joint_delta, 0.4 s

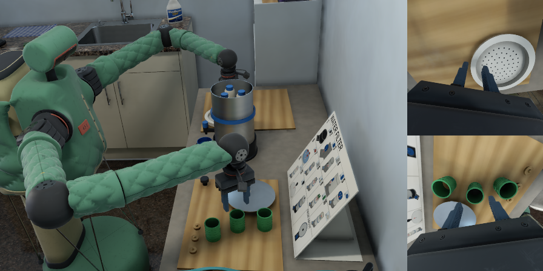R joints 117 62 -115 99 -77 87 -86, 775 -453 113, 0 1 -100, -87 -49 0, 60. L joints 101 58 -97 110 -84 90 -153, 728 314 71, 0 0 -100, -42 -91 -1, 32. Torso joints 472. Base. Camera 832 -1430 984, -12 84 -53, 99 9 -8

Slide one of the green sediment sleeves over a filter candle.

R496503502498497500464500 B500500500
